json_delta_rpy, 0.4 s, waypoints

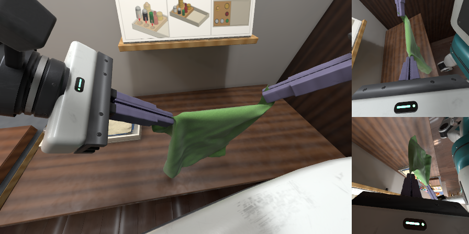R 277 -277 1139, 45 52 -72, -71 70 6, 2. L 310 -59 1104, 9 -73 -68, -94 17 -30, 2. Base. Head -19 49. Camera 144 -25 1303, 62 -21 -75, -32 -95 0

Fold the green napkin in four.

{"right": {"position": {"x": -4.1, "y": -1.7, "z": -7.5}, "rotation": {"roll": -2.6, "pitch": -3.0, "yaw": 7.5}, "grip": 0.00}, "left": {"position": {"x": -2.7, "y": -2.5, "z": -20.6}, "rotation": {"roll": 0.2, "pitch": 0.5, "yaw": 0.0}, "grip": 0.00}, "base": {"forward": 0.1, "left": 0.1, "turn_left": 0.0}, "head": {"pan": 0.1, "tilt": 0.0}}
